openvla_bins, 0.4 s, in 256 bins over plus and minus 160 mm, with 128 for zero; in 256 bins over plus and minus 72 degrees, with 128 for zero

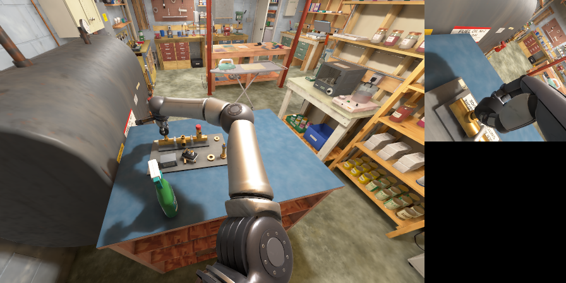R -237 -57 710, 0 73 68, -35 -64 68, 14, tips 13 24 104, 17 51 105, 4 50 105, -10 49 102. Base. Head -57 43. Camera 577, 0 -73 -69

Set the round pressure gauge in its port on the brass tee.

128 129 130 129 141 140 1 128 128 128 128 128 128 128 128 128 128 128 128 128 128 128 128 128
